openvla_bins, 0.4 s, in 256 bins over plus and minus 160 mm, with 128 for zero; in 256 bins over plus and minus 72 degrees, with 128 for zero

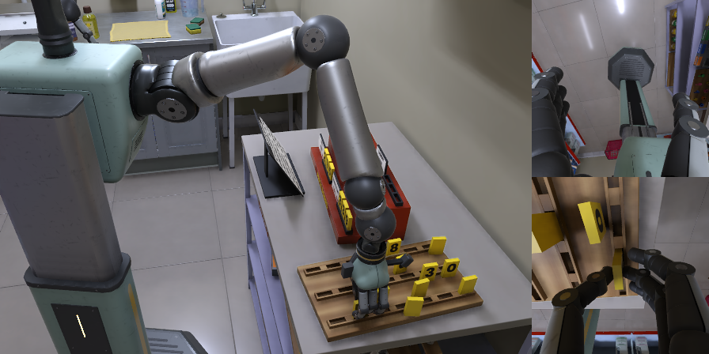R 214 280 1025, 1 82 57, 26 55 -80, 6, tips 0 -15 145, 23 18 147, 0 9 147, -23 18 147. L -553 -364 1319, 0 82 57, 100 5 -8, 126, tips 0 76 145, 23 -74 147, 0 -74 147, -23 -74 147. Base. Camera 890, 0 -82 -57

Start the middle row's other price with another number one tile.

128 125 126 128 128 128 0 128 129 127 128 128 128 128 127 127 128 128 128 128 128 128 128 128 128 255 128 128 128 128 128 128 128 128 128 128 128 128 128 128 128
